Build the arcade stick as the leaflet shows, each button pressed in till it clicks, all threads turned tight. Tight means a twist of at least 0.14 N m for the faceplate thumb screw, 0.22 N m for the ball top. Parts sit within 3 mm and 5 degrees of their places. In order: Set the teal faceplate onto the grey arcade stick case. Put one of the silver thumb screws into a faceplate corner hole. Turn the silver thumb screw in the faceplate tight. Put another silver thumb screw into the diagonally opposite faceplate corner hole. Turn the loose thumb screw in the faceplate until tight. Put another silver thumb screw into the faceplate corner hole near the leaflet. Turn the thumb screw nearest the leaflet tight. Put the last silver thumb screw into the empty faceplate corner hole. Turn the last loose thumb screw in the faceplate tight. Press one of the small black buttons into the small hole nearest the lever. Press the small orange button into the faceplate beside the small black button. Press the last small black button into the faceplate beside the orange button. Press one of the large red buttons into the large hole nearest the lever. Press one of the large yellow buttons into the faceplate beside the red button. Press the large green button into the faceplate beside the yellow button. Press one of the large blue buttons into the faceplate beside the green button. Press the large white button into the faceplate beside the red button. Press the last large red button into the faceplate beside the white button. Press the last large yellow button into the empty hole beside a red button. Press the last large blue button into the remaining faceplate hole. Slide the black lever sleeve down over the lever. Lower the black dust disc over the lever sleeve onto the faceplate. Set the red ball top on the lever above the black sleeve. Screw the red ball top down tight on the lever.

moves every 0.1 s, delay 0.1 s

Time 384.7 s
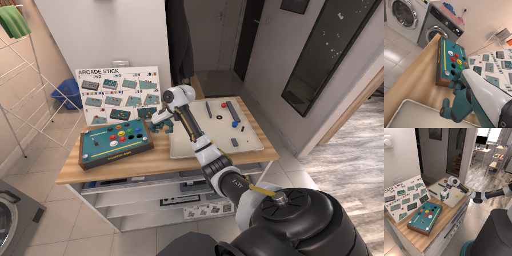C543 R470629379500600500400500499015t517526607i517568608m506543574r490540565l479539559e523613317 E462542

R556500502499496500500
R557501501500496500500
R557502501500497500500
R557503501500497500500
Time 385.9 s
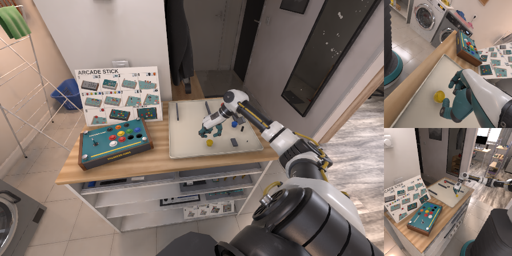C543 R523638381500600500401500486015t517526607i517568608m506543574r490540566l479539560e580592316 E462542

hold
hold
R499510498
R499520498
R499523498
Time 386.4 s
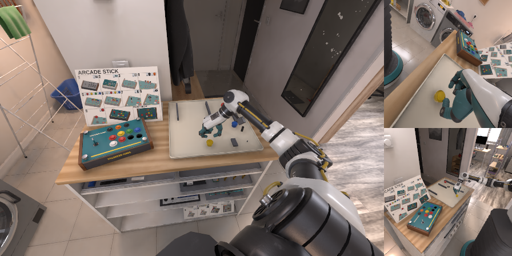C543 R524639382500600500401500486015t517526607i517568608m506543574r490540566l479539560e580592315 E462542

R500515499
R499507498
hold
hold
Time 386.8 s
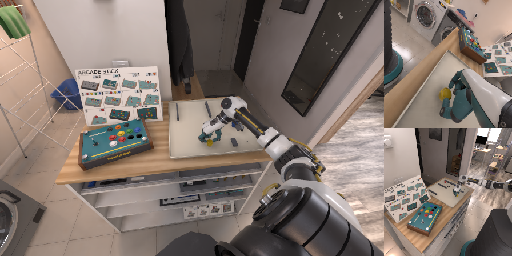C543 R523646381500600500401500486015t517526607i517568608m506543574r490540566l479539560e577597314 E462542

R500498499t500505500i500494500
Rt501505500i501490500
Ri500495500
Rt500500499i500500499
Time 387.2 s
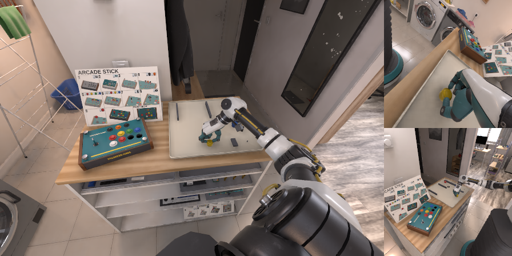C543 R523646381500600500401500486010t517528607i518564608m506543574r490540566l479539560e577597314 E462542

Rt500503498i500499498m500500498r500500499l500501498
Rm500500497r500500497l501500497
Rt500503499i500497499m500500497
Rt501504499i501496499m500500497r500500497l501500497
